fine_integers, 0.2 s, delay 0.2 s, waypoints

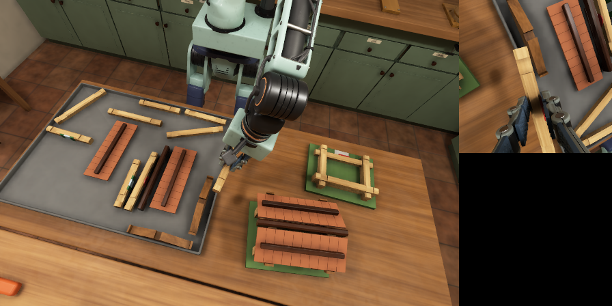R 568 150 132, -3 -22 -97, -15 -96 22, 21. Base. Camera 847 174 671, -49 -5 -87, -23 97 8
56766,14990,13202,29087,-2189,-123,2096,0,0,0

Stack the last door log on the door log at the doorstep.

54477,20698,13273,28514,-6269,-581,99,-18,-26,1
